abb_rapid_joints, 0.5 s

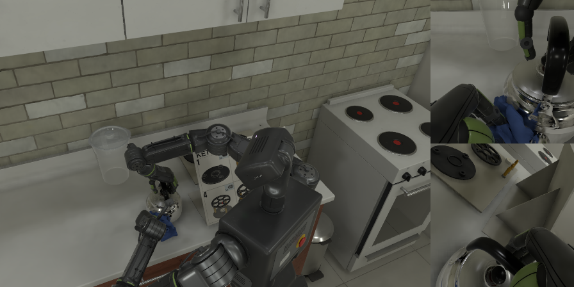R joints 98 -8 -105 54 101 -115 170, 494 -4 125, 1 5 -100, -35 -93 -5, 33, tips 15 23 124, 21 71 125, 4 70 125, -13 72 122, -28 74 110. L joints 39 47 -59 125 28 -62 88, 443 75 36, 5 -53 -85, -100 -10 0, 3, tips 8 -34 125, 22 -48 125, 3 -56 128, -13 -48 122, -28 -48 109. Torso joints 469. Base. Camera -308 676 1206, 49 -60 -63, -75 -66 5
T_ROB_R: MoveAbsJ [97.9,-8.2,-105.3,53.9,100.6,-115.0,169.8], vmax, fine, tool0;
T_ROB_R: g_MoveTo 32.7;
T_ROB_R: Set_thumb [15.3,22.8,123.9];
T_ROB_R: Set_index [20.8,70.5,125.0];
T_ROB_R: Set_middle [3.6,70.5,124.8];
T_ROB_R: Set_ring [-12.6,71.6,121.8];
T_ROB_R: Set_little [-27.8,73.8,109.6];
T_ROB_L: MoveAbsJ [38.9,46.6,-59.1,125.3,27.7,-62.5,87.8], vmax, fine, tool0;
T_ROB_L: g_MoveTo 2.8;
T_ROB_L: Set_thumb [7.8,-34.0,125.2];
T_ROB_L: Set_index [22.2,-47.7,124.9];
T_ROB_L: Set_middle [2.7,-56.0,127.9];
T_ROB_L: Set_ring [-12.9,-47.6,121.5];
T_ROB_L: Set_little [-27.9,-48.4,109.4];
Set_torso [468.9];
Set_base [0.0,0.0,0.0];

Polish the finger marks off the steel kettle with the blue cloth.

T_ROB_R: MoveAbsJ [93.3,-8.7,-103.6,52.1,95.7,-114.5,169.1], vmax, fine, tool0;
T_ROB_R: g_MoveTo 33.4;
T_ROB_R: Set_thumb [15.2,23.1,123.8];
T_ROB_R: Set_index [20.8,70.8,124.9];
T_ROB_R: Set_middle [4.6,71.6,125.9];
T_ROB_R: Set_ring [-12.8,71.8,121.8];
T_ROB_R: Set_little [-28.5,73.6,109.4];
T_ROB_L: MoveAbsJ [39.3,43.9,-59.7,123.5,26.5,-64.1,88.1], vmax, fine, tool0;
T_ROB_L: g_MoveTo 0.0;
T_ROB_L: Set_thumb [16.7,-59.5,117.2];
T_ROB_L: Set_index [20.1,-37.5,120.3];
T_ROB_L: Set_middle [4.5,-46.4,123.0];
T_ROB_L: Set_ring [-12.7,-46.9,121.2];
Set_base [-0.2,0.1,0.0];
